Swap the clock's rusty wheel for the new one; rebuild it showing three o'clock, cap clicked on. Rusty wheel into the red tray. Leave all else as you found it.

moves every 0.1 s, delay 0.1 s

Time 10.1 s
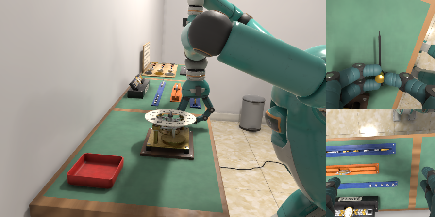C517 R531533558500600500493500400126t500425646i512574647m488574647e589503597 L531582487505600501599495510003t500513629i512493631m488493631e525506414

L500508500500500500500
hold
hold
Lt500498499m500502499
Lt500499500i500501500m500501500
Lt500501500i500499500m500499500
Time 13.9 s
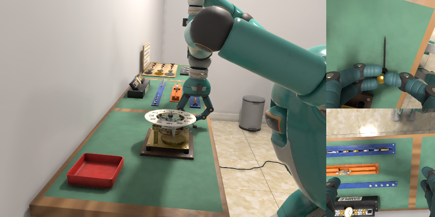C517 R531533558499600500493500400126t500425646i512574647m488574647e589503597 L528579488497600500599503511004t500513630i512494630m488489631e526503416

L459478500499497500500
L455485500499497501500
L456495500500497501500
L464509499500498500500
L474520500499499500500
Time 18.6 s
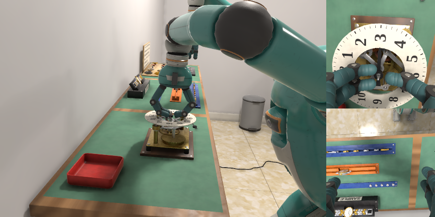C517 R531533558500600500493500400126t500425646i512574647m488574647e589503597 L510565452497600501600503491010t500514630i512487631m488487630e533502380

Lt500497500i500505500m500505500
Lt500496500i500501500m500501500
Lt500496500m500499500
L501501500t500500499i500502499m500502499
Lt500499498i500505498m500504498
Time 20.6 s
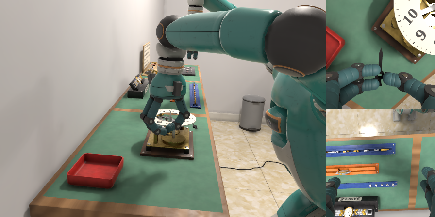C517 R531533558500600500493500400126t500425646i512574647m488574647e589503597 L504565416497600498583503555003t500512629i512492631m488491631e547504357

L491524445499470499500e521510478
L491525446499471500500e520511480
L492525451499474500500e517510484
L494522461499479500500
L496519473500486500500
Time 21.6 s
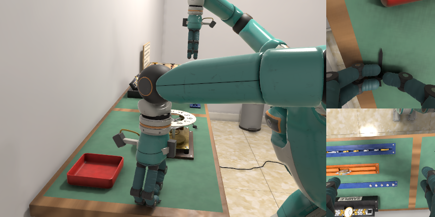C517 R531533558499600500493500400126t500425646i512574647m488574647e589503597 L499585382499600496535504594003t500512629i512492631m488491631e560513343

hold
Lt500499500i500502499
Li500501500m500501500
Lt500501500i500499500m500499500
Lt500502500i500498500m500498500
Lt500504500i500496500m500496500
Lt500505500i500495500m500495500
Lt500512501i500487500m500487500
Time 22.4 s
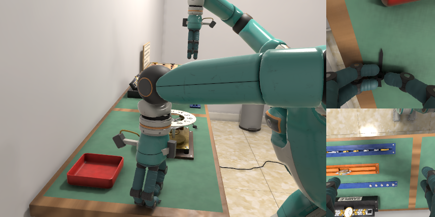C517 R531533558500600500493500400126t500425646i512574647m488574647e589503597 L499586382499600496535504594009t500514629i512489631m488488631e560513343

Lt500514501i500484500m500484500
Lt500512501
Lt500509501m500493500
Lt500506501
Lt500505501
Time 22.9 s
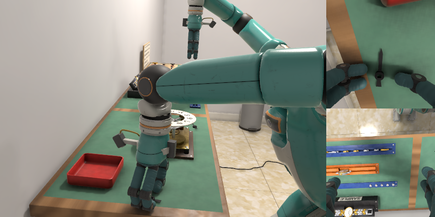C517 R531533558500600500493500400126t500425646i512574647m488574647e589503597 L499585382499600497535503594040t500529629i512473631m488472631e560513343

Lt500503501
hold
Lt500500501
hold
Lt500499501
L500501500
Lt500499501
L500497500t500498500
L500493501500501500500
L503486510500505500500
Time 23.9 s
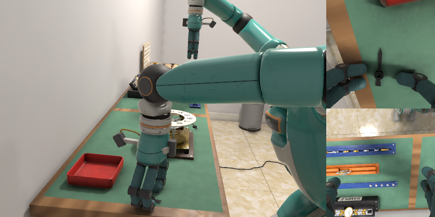C517 R531533558500600500493500400126t500425646i512574647m488574647e589503597 L499585382500600497535503594041t500531630i512472631m488472631e560513343

L507480521500511500500
L512476535500519500500
L516475545501525500500
L517476551501528499500e486487515
L518479552501528499500e483485519
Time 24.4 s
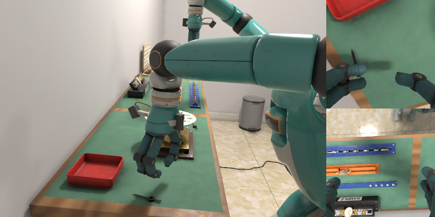C517 R531533558500600500493500400126t500425646i512574647m488574647e589503597 L504574396498600497559503581040t500530630i512472631m488472631e558510346

L518480554501529499500e480486522
L518481554501529499500e479487525
L519483554501529499500e478487529
L519484554501530499500e478487532
L518486553501529499500e478488535
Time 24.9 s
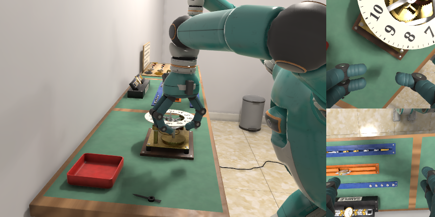C517 R531533558500600500493500400126t500425646i512574647m488574647e589503597 L514563426499600499593502538040t500530630i512472631m488472631e547502359

L517490550501527499500e480491536
L514497541501522499500e484495530
L510504528501515500500
L505512514501508500500
L501518504
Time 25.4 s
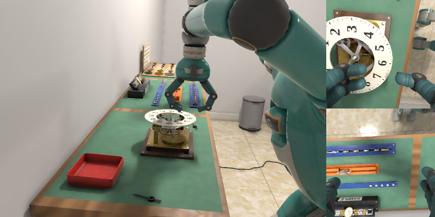C517 R531533558500600500493500400126t500425646i512574647m488574647e589503597 L522559450499600500600500493040t500530630i512472631m488472631e537497377

L500516500
L500511499
hold
L500501500
L500500500
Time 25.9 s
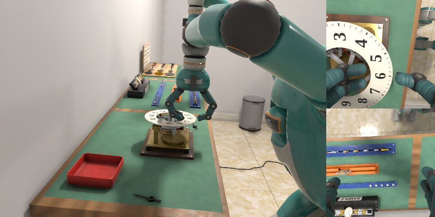C517 R531533558500600500493500400126t500425646i512574647m488574647e589503597 L522566451500600500600500491040t500530630i512472631m488472631e535501377

hold
Lt500496500i500504500m500504500
Lt500495500i500505500m500505500
Li500505500m500505500
Lt500497500i500505500m500505500
Lt500498500i500505500m500505500
Lt500502499i500501500m500505500
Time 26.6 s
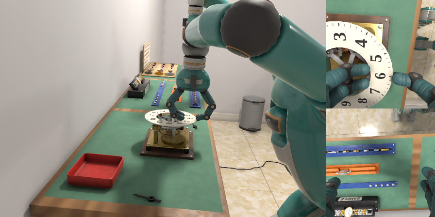C517 R531533558500600500493500400126t500425646i512574647m488574647e589503597 L522566451500600500600500491031t500525630i512478631m488477631e535501377

Lt500500498i500501499m500501499
Lt500498498i500502499m500501499
L501500500i500502499m500501499
L501494500t500497500i500503499m500503499
L500488500
L500484500i500504499m500504499
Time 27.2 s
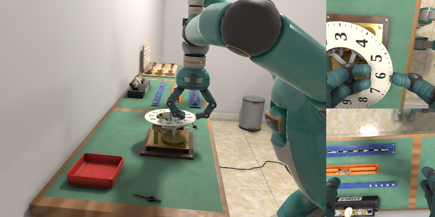C517 R531533558500600500493500400126t500425646i512574647m488574647e589503597 L522565450500600500600500491028t500524629i512479631m488479631e535500377

L500483499t500497499i500504499
L499483492500498500500t500496499e508492493
L498485482499496500500e512492486
L497490467499494500500
L496496456500493500500
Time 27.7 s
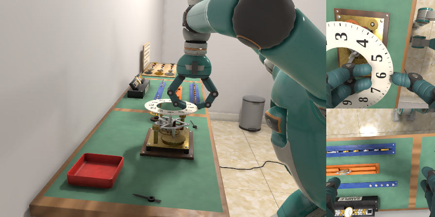C517 R531533558499600500493500400126t500425646i512574647m488574647e589503597 L522556445500600500600500495028t500524630i512480631m488480631e539497374

L496504450500492500500t500496498
L496512449499491500500
L496520451498491500500e526513466
L496525456499492500500e524514472
L497530465499494500500e519514478
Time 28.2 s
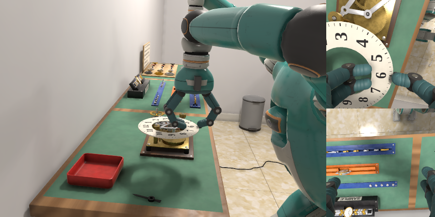C517 R531533558499600500493500400126t500425646i512574647m488574647e589503597 L520562418500600499599500511028t500524630i512480631m488480631e552503354

L498534475499496500500
L499531486499497501500
L500527493
L500521498
L500514500500500500500
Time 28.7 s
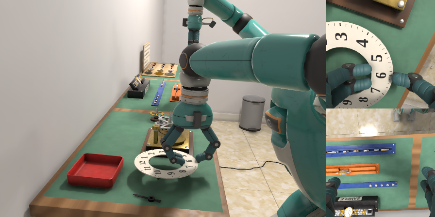C517 R531533558499600500493500400126t500425646i512574647m488574647e589503597 L519579408500600498599500517028t500524630i512480631m488480631e557510346

L500507500
L500502500
hold
hold
Lt500498499i500502499m500501499
Lt500500501i500501500m500501500
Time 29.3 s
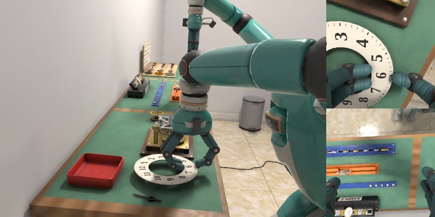C517 R531533558499600500493500400126t500425646i512574647m488574647e589503597 L519581408500600498599500517028t500524629i512480631m488480631e557511346

Lt500502500i500498500m500498500
Lt500503500i500497500m500497500
Lt500504500i500495500m500495500
Lt500505500i500493500m500493500
Lt500502500i500495500
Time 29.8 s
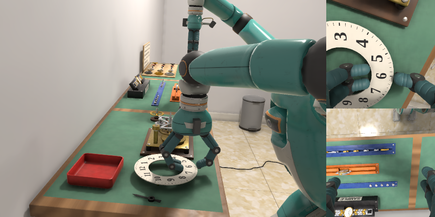C517 R531533558500600500493500400126t500425646i512574647m488574647e589503597 L519581408500600498599500517035t500528630i512476631m488476631e557511346

hold
Lm500499500
hold
L500498500
L500493500
L497487504500504500500
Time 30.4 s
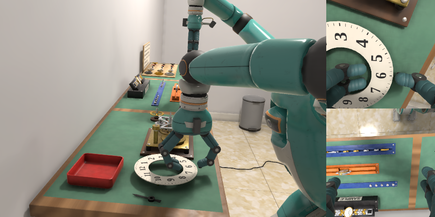C517 R531533558500600500493500400126t500425646i512574647m488574647e589503597 L519581408500600498599500517040t500529630i512472631m488472631e557511346

L492481512500512500500
L486477521501523500500e484490516
L481474529501532500500e477489524
L478474534500538500500e473489530
L476476536500540500500e472491533
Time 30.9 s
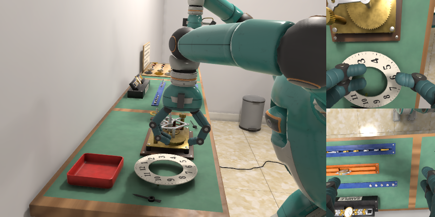C517 R531533558500600500493500400126t500425646i512574647m488574647e589503597 L512568419500600499597500477040t500529630i512472631m488472631e550507353

L477481536501539500500e475495531
L478488533501537500500e477498531
L482498526500530500500
L488508518500521501500
L493514511500512501500
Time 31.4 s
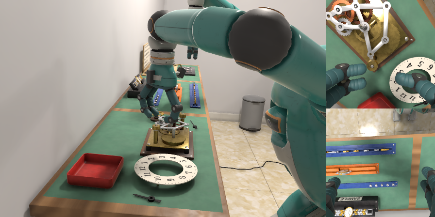C517 R531533558500600500493500400126t500425646i512574647m488574647e589503597 L501562436500600500563499422040t500529630i512472631m488472631e537505370

L497514504500505500500
L500511500
L501508500
L500505500
hold
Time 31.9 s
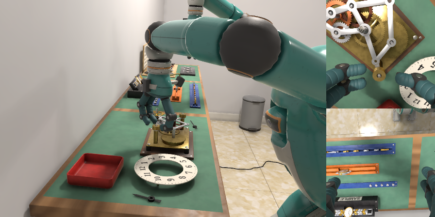C517 R531533558499600500493500400126t500425646i512574647m488574647e589503597 L500568438500600500557500418040t500529630i512472631m488472631e534508372

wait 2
Lt500494500i500505500m500505500
hold
Li500505500m500505500
Lt500498500i500505500m500505500
Lt500498500i500505500m500505500
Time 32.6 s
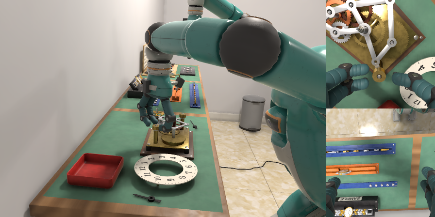C517 R531533558500600500493500400126t500425646i512574647m488574647e589503597 L500568438500600500557500418031t500524630i512477631m488477631e534508372

Lt500498500i500505500m500505500
Lt500497500i500505500m500505500
Lt500496500i500505500m500505500
Lt500496500i500505500m500505500
Lt500496500i500505500m500505500
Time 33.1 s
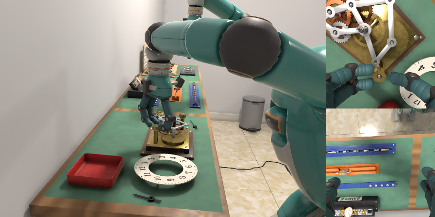C517 R531533558500600500493500400126t500425646i512574647m488574647e589503597 L500568438500600500557500418020t500521630i512484631m488484631e534508372

Lt500496500i500502500m500505500
Lt500496500i500500499m500500499
Lt500496499m500499499
Lt500500499i500503499m500503499
Lt500499498i500505498m500505498
Lm500506498
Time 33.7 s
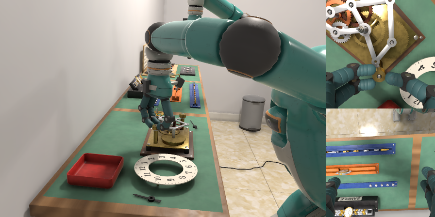C517 R531533558500600500493500400126t500425646i512574647m488574647e589503597 L500568438500600500557500418013t500516630i512486631m488486631e534508372

L500501499500498500500t500497498i500505498
L500501499500494500500
L501501499500487500500t500496498i500505498m500505498
L501501499500477500500
L501501499500464500500e502494501
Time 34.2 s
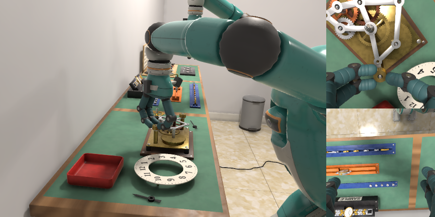C517 R531533558500600500493500400126t500425646i512574647m488574647e589503597 L499568438500600500569500427012t500516629i512487631m488487631e534508372

L501501500500451499500
L501501500500443499500e502493502
L501501500500441499500
L501501500500442500500e503492501
L500501500500441500500
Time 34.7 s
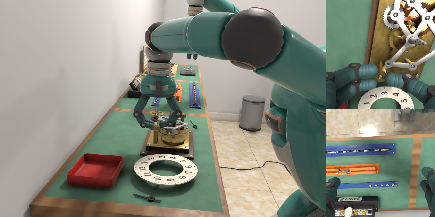C517 R531533558500600500493500400126t500425646i512574647m488574647e589503597 L499568438500600500599500515011t500516629i512487631m488487631e535505373

L500501500500441499500e502491504
L500501501500441499500
L500501501500441500500
L500500501500441500500e503492503
L499501501501442499500
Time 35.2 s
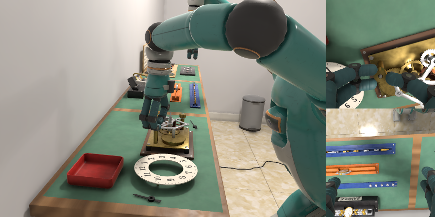C517 R531533558500600500493500400126t500425646i512574647m488574647e589503597 L499568438500600500530500595011t500516629i512487631m488487631e536501374

L499501500500442499500e503491504
L499500500500441500500
L499500500500442500500
L499501500500442500500e503490505
L498501500500441500500
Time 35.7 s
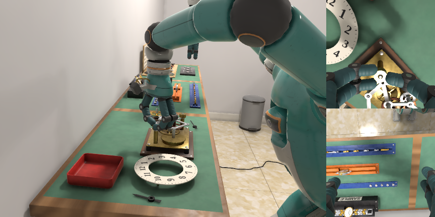C517 R531533558499600500493500400126t500425646i512574647m488574647e589503597 L499568438500600500429500570011t500516629i512487631m488487631e538496376

L498501500500441500500
L498500499500441500500e504489507
L499501499500442500500
L499501499500443500500
L499501499501444500500e501498501
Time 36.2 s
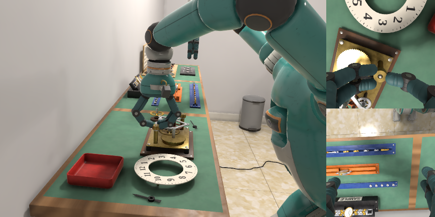C517 R531533558500600500493500400126t500425646i512574647m488574647e589503597 L499568438500600500406500467011t500516629i512487631m488487631e540490379

L499501499500445499500e499502499
L499501499500444499500
L499501499500443500500t500497499i500505497m500506497
L500501499500442500500
L500501499500441500500
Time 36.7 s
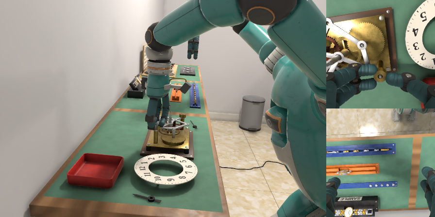C517 R531533558499600500493500400126t500425646i512574647m488574647e589503597 L499568438500600500483500402011t500516629i512487631m488487631e541488381

L500501499500446499500
L500501499500461499500e509479519
L500501499500476500500e514472528
hold
L500500499500497500500
